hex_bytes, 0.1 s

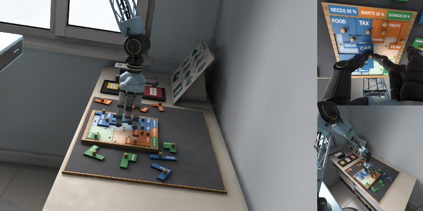R -26 617 1317, 0 100 -6, 2 -6 -100, 9, tips 0 -16 176, 30 106 171, 0 16 178, -30 105 171. Base. Camera 706, 6 39 92, 99 -15 0

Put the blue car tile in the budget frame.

7E37E683480080584DFFF800800800800800800800800800800800800800800800
